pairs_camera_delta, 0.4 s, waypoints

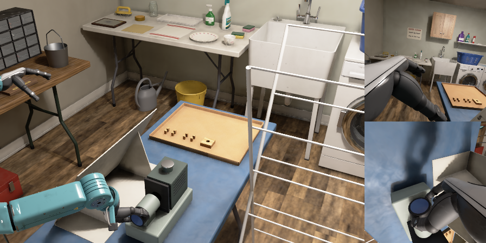R -130 275 1064, 77 25 59, -63 43 64, 28, tips 18 17 124, 17 75 126, 7 45 62. L -507 -126 1313, 84 42 35, -10 75 -65, 96, tips 15 12 123, 21 -106 124, 4 -106 125. Base. Camera 909, 0 -85 -52

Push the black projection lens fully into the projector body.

R: position x=+0 y=-1 z=+1 rotation rx=+0.4 ry=+0.0 rz=-0.1 grip=+3 thumb thumb_x=+0 thumb_y=-3 thumb_z=+0 index index_x=+0 index_y=+2 index_z=+0 middle middle_x=+0 middle_y=-1 middle_z=+1 | L: position x=+0 y=+0 z=+0 | base forward=+0 left=+0 turn_left=+0.0
